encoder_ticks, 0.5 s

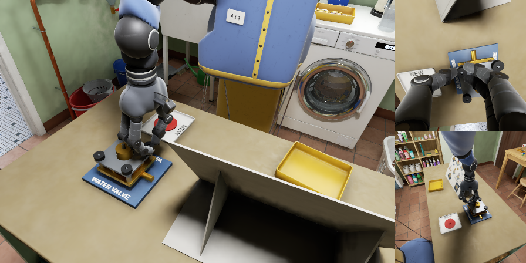R joints 136 21 -138 116 -47 26 -161, 685 -109 96, 0 0 -100, 93 -36 0, 13, tips 0 -18 176, 15 16 178, -15 19 178. Torso joints 580. Camera 1090 160 552, -71 -25 -66, -36 93 3
3592,2284,481,3373,1510,2346,216,13,0,-18,176,15,16,178,-15,19,178,580

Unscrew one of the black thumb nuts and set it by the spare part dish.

3576,2304,519,3368,1459,2347,225,17,0,-20,177,15,19,178,-15,22,179,579
